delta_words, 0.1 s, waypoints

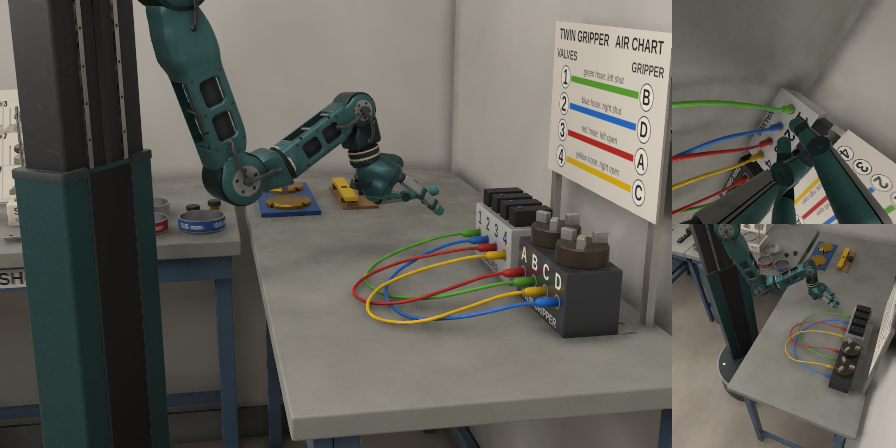R 172 421 1618, 79 59 14, 58 -81 10, 29, tips 0 35 135, 14 8 161, -15 8 161. Base. Camera 526, 0 27 96, 100 1 0

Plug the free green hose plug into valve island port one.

R left 10 up 10 near 2 tipaway 0 open 1t500500500i501501501m499500501 B500500500
